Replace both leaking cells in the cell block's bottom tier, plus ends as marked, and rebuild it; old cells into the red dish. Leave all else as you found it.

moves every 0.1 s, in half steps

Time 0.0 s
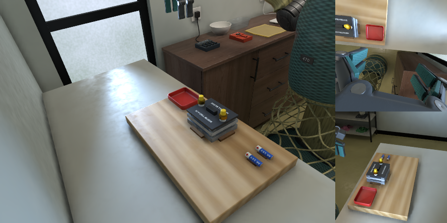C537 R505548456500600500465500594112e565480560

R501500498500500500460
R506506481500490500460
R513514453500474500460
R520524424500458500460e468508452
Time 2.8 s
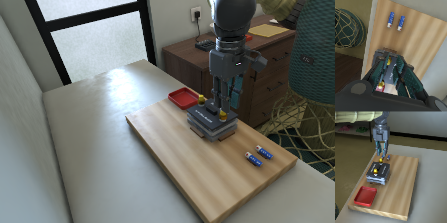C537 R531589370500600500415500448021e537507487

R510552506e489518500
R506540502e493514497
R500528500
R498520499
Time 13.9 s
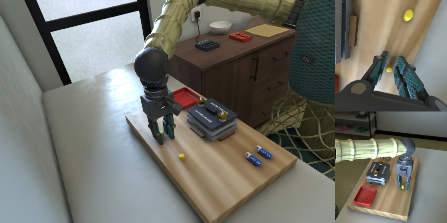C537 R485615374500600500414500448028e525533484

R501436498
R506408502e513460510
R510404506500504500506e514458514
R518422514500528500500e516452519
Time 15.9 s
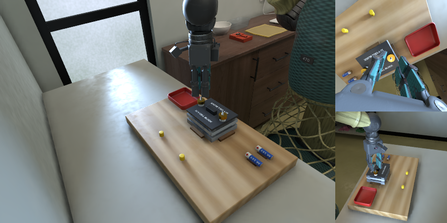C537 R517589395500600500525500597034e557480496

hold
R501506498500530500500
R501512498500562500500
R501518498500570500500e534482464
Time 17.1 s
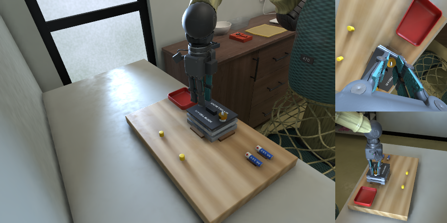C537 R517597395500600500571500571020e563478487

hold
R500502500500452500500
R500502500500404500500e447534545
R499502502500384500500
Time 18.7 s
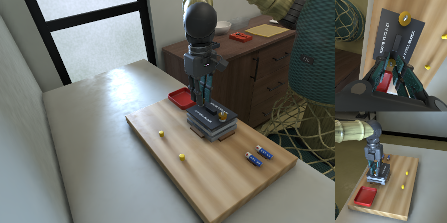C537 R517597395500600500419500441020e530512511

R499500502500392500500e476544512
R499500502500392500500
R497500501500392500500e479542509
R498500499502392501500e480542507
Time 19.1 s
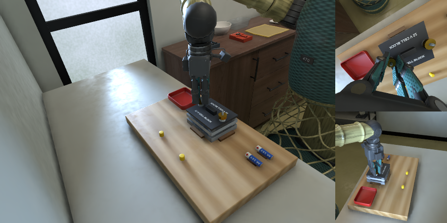C537 R517597395500600500488500401020e525520513

R497500501502394501500
R499500502500396500500e485534505
R499500502500396500500
R497500501500410500500e488528502
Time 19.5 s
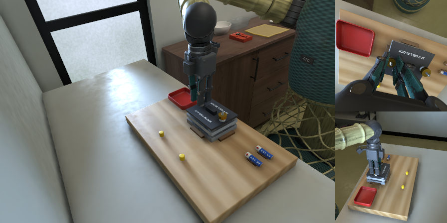C537 R517597395500600500560500420020e522528515

R497500501502448501500
hold
hold
R500500500500500500500
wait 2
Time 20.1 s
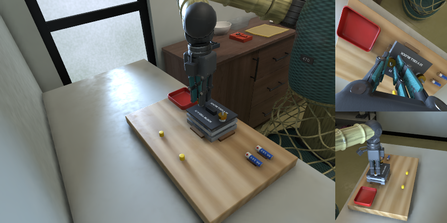C537 R517597395500600500572500430020e521530515

hold
hold
R499500502500516500513
R497498501500536500500
R497498501500564500500e507482499
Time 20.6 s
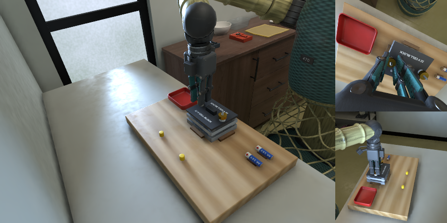C537 R517597395501600500558500419020e522528514

R499498502500590500500
R499498502500604500500e515464495
R500496500499608502500e516464493
R501500498500608500500
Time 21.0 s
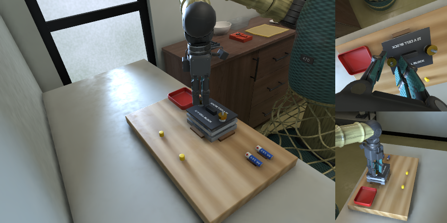C537 R516597395500600500484500401033e525522514

R501500498500608500500e519462491
R503498499500608500500
R503498499500608500500e522460489
R500498500500608500500
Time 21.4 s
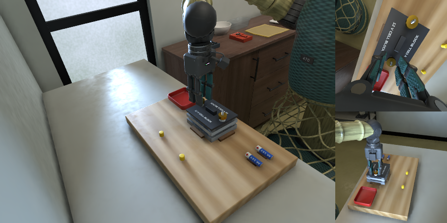C537 R517597395500600500417500444033e529513512

R500500500500608500500e525460486
R501500498500608500500
R502500501500610500500e530456484
R503498499500610500500
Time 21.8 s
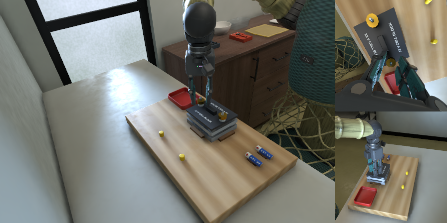C537 R517597395500600500403500522033e535503508

R500500500500612500500e537454478
R500498500500614500500
R500498500500614500500e544452473
R501498498499616502500
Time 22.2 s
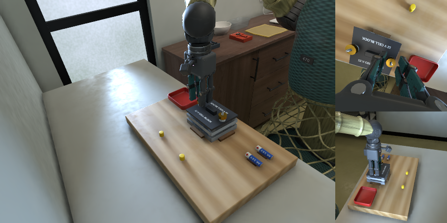C537 R517597395500600500453500588033e544493502

R501500498499618502500e551450465
R503500499500618500500
R502500501498618499500e558456454
R500500500500620500500
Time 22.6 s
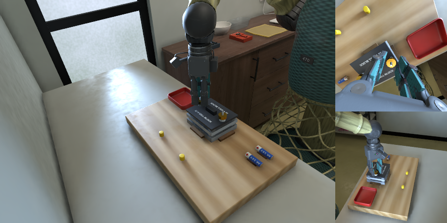C537 R517597395500600500539500592033e556482494

R502498501500620500500e565460447
R501500498500618500500
R500502500500618500500e568470439
R500502500500618500500
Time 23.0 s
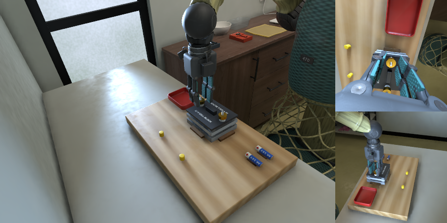C537 R516597395500600500596500527033e570475481

R503500499500584500500e551486456
R503500499500534500500
R499500502500506500500
hold
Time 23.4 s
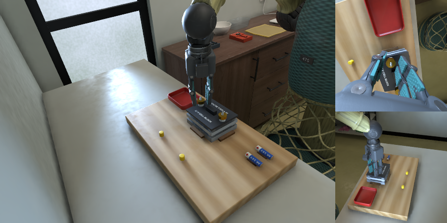C537 R516597395500600500600500500033e577473475

hold
hold
R500502500500500500467
R500500500
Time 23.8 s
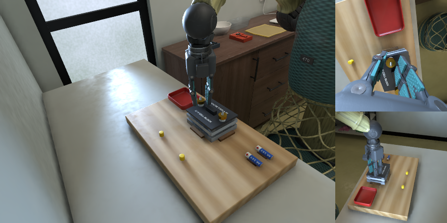C537 R517597395500600500600500501024e577473475

hold
hold
R500500500500486500500
R500500500500444500500
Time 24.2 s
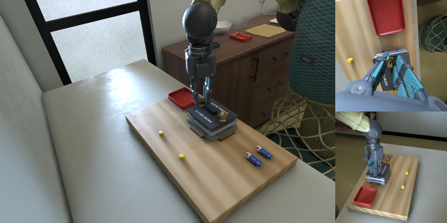C537 R517597395500600500599500510020e576473476

R500500500500406500500e442518552
R500500500500390500500
R500500500500388500500e427532561
R500500500500386500500
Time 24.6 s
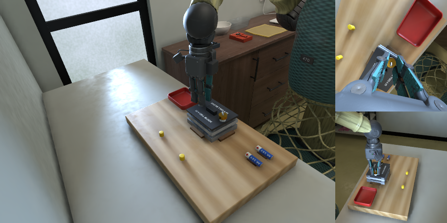C537 R517597395499600500561500580020e563478487

R498500499501388498500e434542555
R500498500501388498500
R500498500498388499500e440546547
R500498500500388500500
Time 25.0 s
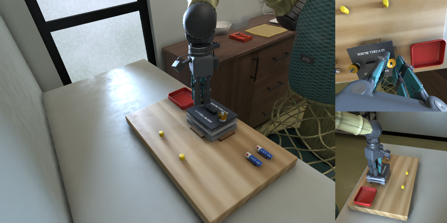C537 R517598395500600500480500598020e550487498

R500498500500388500500e445550538
R500498500500388500500
R500500500501388498500e452554532
R500498500501388498500
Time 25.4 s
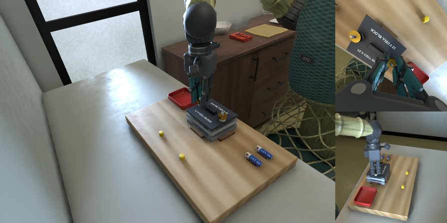C537 R517598395500600500414500550020e540498505

R500498500500388500500e462550525
R500498500500388500500
R500498500500388500500e468548519
R500498500500390500500
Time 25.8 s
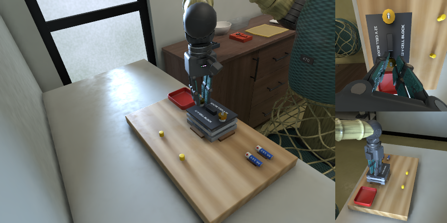C537 R517598395500600500405500469020e532508510

R500498500500392500500e472544515
R500498500500392500500
R500498500500394500500e477542510
R500498500500394500500
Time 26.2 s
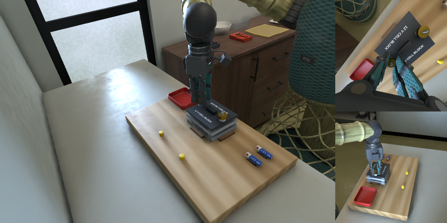C537 R517597395500600500456500410020e527517513

R500498500500392500500e482538508
R500498500502392501500e482540506
R500498500500394500500
R500498500500394500500e485532505
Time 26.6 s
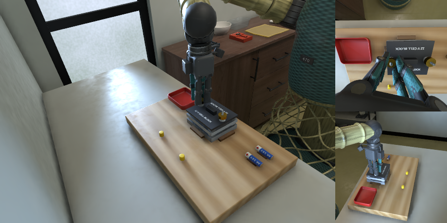C537 R517597395500600500534500406020e523525514

R500498500500394500500
R499498502500424500500e490524503
R500498500500468500500
hold
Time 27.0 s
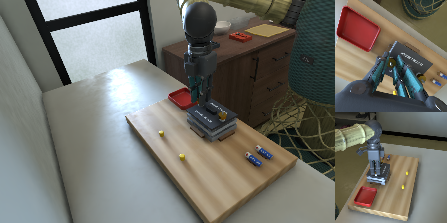C537 R517597395500600500572499430020e521530515

hold
R500500500500500500500
hold
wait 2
R500498500500518500513
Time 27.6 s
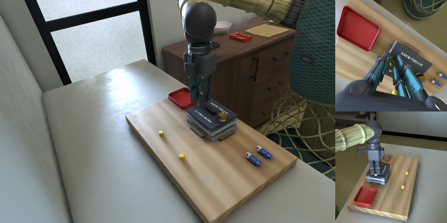C537 R517597395500600500571499430020e521531515

R500498500500538500500
R500496500500566500500e508480497
R502498501500590500500
R502500501500602500500e513468495
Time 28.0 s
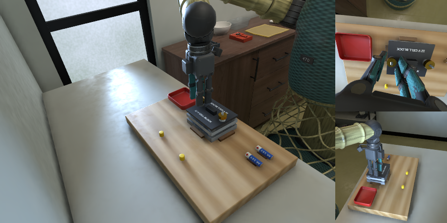C537 R517597395500600500524500403033e523526515

R502498501500606500500
R501500498500608500500e516464492
R501500498500608500500
R501500498500608500500e518466492
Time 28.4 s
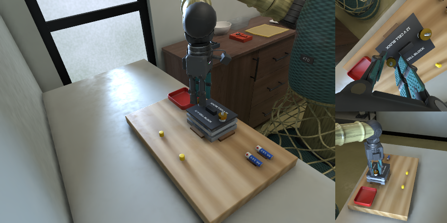C537 R516597395500600500446500416033e526518513

R502498501500606500500
R502500501498608499500e523460490
R500498500500608500500
R500498500500608500500e528458485
